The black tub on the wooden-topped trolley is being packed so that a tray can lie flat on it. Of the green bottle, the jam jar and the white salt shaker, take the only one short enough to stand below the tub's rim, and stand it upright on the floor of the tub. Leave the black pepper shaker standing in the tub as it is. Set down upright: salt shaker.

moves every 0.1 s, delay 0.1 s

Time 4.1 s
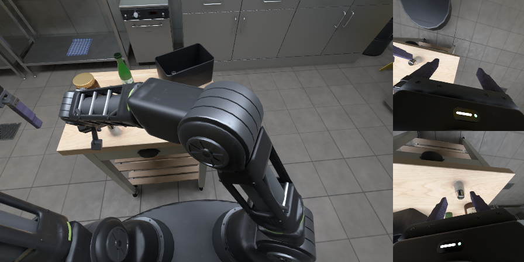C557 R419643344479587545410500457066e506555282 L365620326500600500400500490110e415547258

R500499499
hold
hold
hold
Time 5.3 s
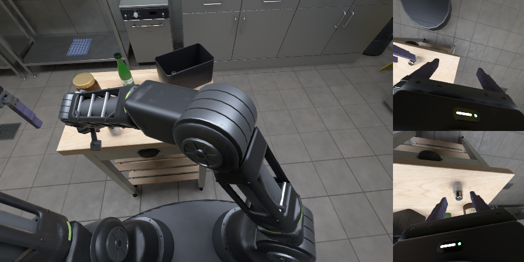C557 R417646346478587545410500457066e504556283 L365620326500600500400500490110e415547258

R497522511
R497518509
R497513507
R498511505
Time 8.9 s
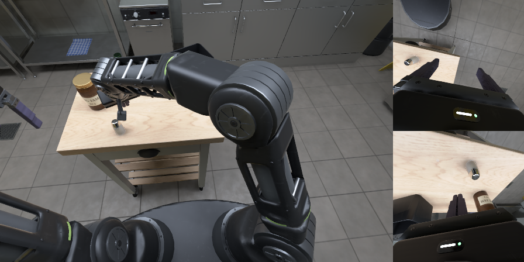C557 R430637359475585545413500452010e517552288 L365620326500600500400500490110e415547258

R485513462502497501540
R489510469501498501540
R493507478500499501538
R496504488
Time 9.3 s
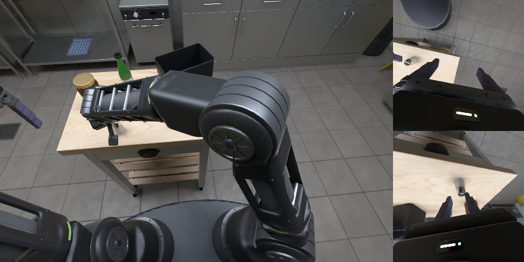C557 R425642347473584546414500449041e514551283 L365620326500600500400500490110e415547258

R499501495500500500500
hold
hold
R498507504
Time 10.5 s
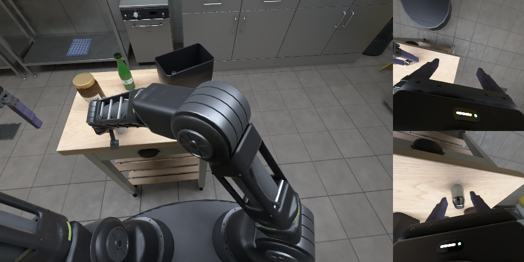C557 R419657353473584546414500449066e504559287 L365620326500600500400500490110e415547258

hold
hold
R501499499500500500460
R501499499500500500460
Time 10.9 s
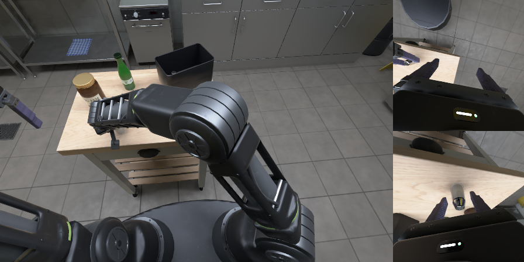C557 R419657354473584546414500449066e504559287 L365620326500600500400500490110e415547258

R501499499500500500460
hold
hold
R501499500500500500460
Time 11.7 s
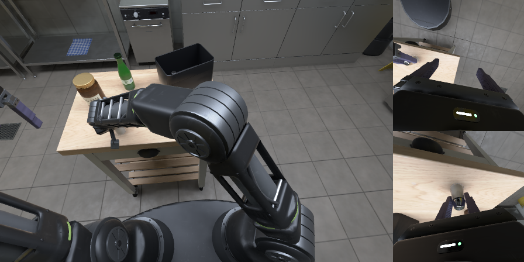C557 R419657354473585546414500449035e504559287 L365620326500600500400500490110e415547258

hold
hold
R502487500
R505474503
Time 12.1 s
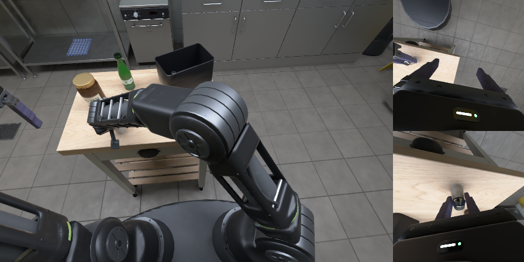C557 R420656354473584546414500449035e505558287 L365620326500600500400500490110e415547258

R512464511
R519460519
R527465527
R532472532500501500500
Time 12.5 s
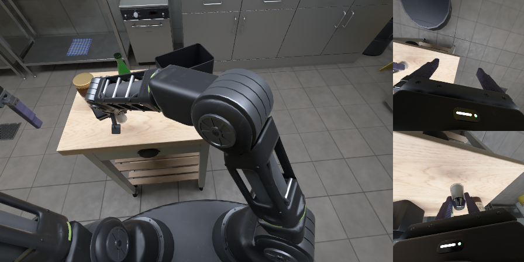C557 R427640362473585546414500449035e515554290 L365620326500600500400500490110e415547258

R534476535
R534477536
R535479535
R535479535
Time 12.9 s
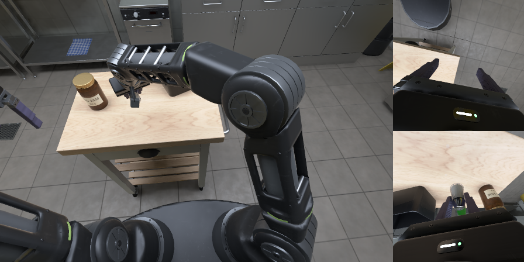C557 R442630378473585546414500450035e525552295 L365620326500600500400500490110e415547258

R535478536
R534478536
R535478536
R536479535501501501500
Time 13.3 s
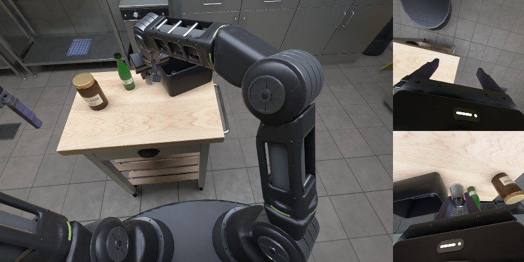C557 R457621394473585546414500450035e532554301 L365620326500600500400500490110e415547258

R536482536
R537485537
R537490538
R537494538
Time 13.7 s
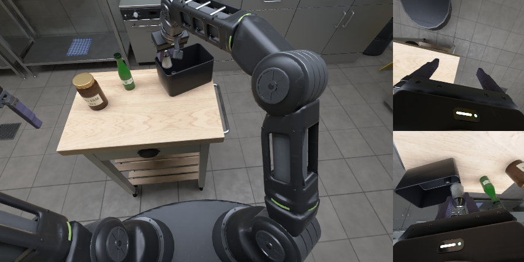C557 R472615410473584546413500450035e537558307 L365620326500600500400500490110e415547258

R537499538
R535503536
R530506530
R522506522
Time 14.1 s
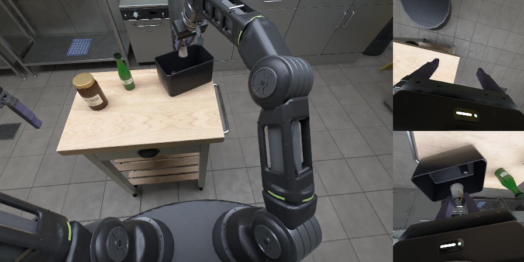C557 R487617426473584546413499450035e539568317 L365620326500600500400500490110e415547258

R512503511
hold
hold
hold
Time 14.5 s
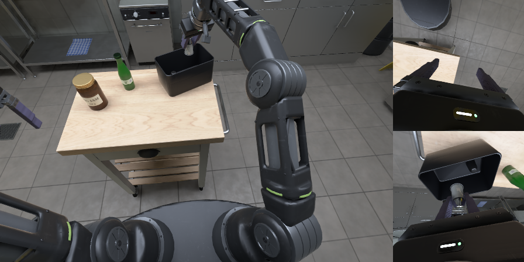C557 R490617429473584547413500450035e539570319 L365620326500600500400500490110e415547258

hold
hold
R498513503
R495528508
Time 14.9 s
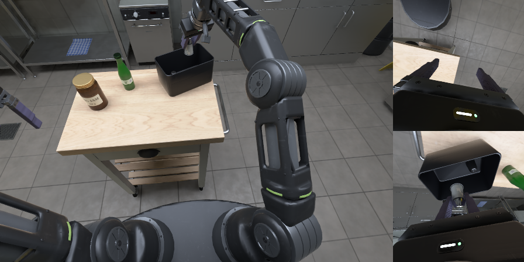C557 R489620430473584547413500450035e538571320 L365620326500600500400500490110e415547258

R493540513500500500500
R493545514
R493548512
R494546511
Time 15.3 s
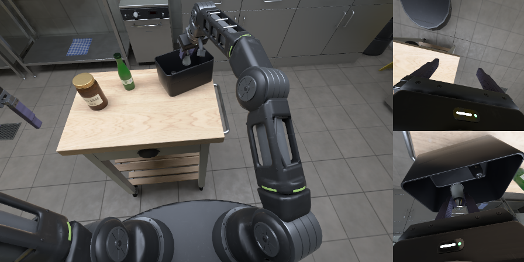C557 R486640436473585546413500450035e535582325 L365620326500600500400500490110e415547258

R497540507
R499532503
R500522500
R501514499500500500516
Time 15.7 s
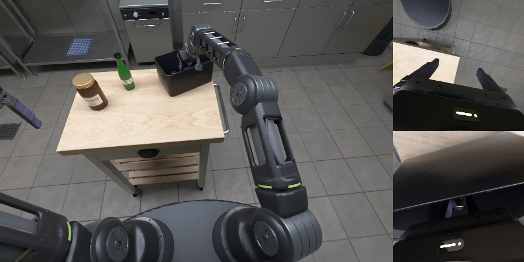C557 R484655438473584547413500450035e534588328 L365620326500600500400500490110e415547258

R502506499
hold
hold
hold
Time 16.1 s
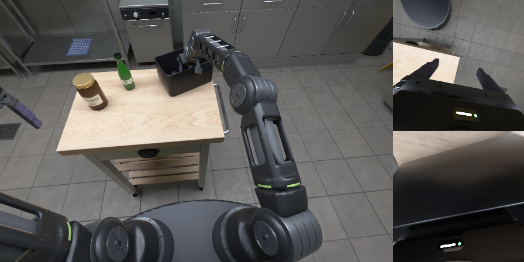C557 R484656438473584547413500450046e534589328 L365620326500600500400500490110e415547258

hold
hold
hold
R503486494
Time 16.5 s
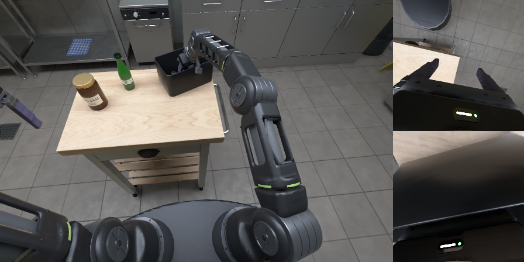C557 R484656438473584546413500450051e534589328 L365620326500600500400500490110e415547258

R506472489
R510460484
R512455479500500500533
R514452476
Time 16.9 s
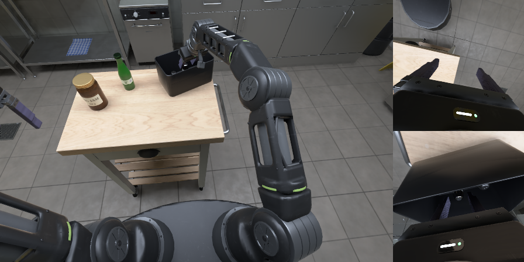C557 R488641432473584547413500450051e539575322 L365620326500600500400500490110e415547258

R515452474
R515454473
R515456473
R513464477
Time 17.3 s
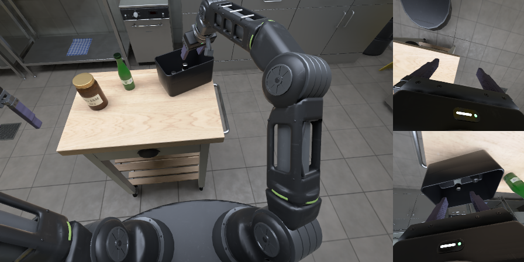C557 R494621421473584547413500451074e546561311 L365620326500600500400500490110e415547258

R510473483
R506486490
hold
hold
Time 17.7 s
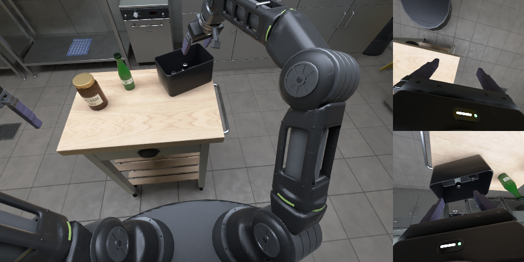C557 R497614417473584547413500450084e549557307 L365620326500600500400500490110e415547258

hold
hold
hold
hold
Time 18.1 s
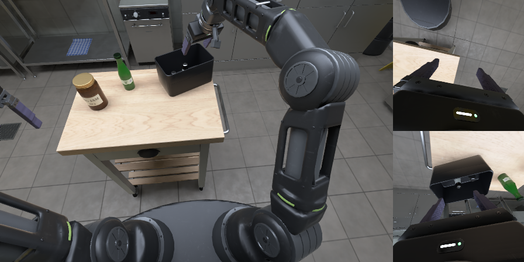C557 R497614417473584547413500450084e549557307 L365620326500600500400500490110e415547258

hold
hold
hold
hold
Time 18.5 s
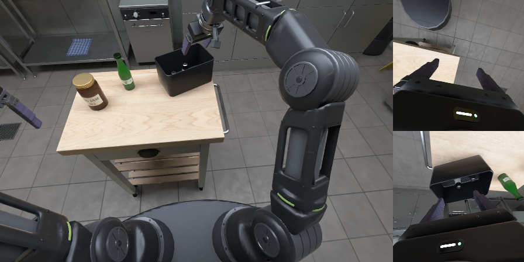C557 R497614417473584547413500450084e549557307 L365620326500600500400500490110e415547258

hold
hold
hold
hold
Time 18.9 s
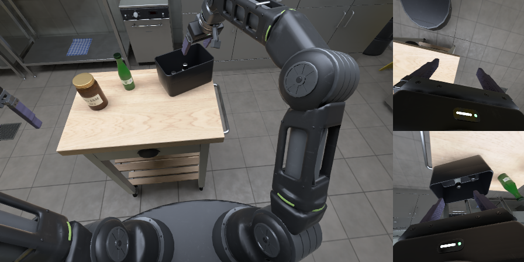C557 R497614417473584547413500450084e549557307 L365620326500600500400500490110e415547258

hold
hold
hold
hold
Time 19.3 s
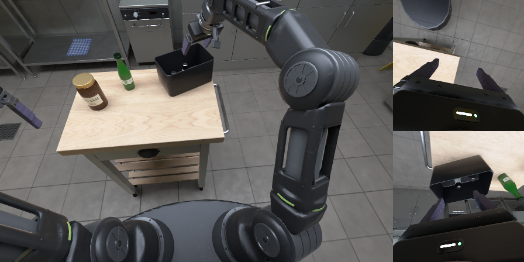C557 R497614417473584547413500450084e549557307 L365620326500600500400500490110e415547258

done
